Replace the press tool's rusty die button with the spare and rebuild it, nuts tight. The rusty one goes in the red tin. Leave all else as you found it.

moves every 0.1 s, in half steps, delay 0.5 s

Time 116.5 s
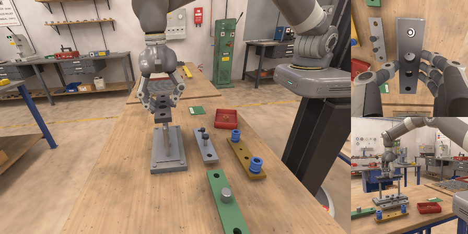C529 R487553374500600500400500493044t500465675i530532678m500532678r470532678e577464410

R500560500
R501558502
R500558500
R500546500
R500530500
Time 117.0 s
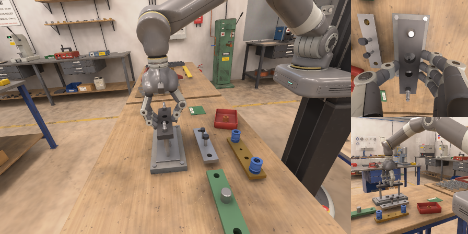C529 R487571374500600500400500493044t500465675i530532678m500532678r470532678e574469409

R501518502
R501514502t500523493i500487496m500487496r500487496
Rt500508498i500495499m500495499r500495499
Rt500499500i500501500m500501500r500501500
Rt500498499i500502500m500503500r500503500
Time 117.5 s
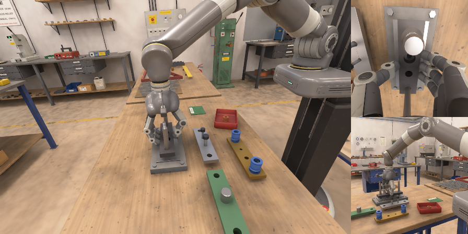C529 R487586374500600500400500493044t500465675i530532679m500532678r470532678e571475407

Rt500498500i500504500m500504500r500504500
Rt500497500i500505500m500504500r500505500
Rt500492500i500511500m500508500r500510500
Rt500493501i500511500r500509500
Rt500496501i500509500r500508500
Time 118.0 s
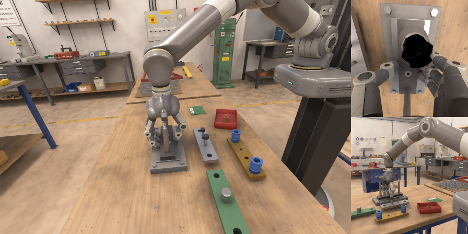C529 R487588374500600500400500493048t500462676i530533678m500533678r470534678e570476407

Rt500499500i500502500r500502500
Ri500498500r500499500
hold
hold
R500486500
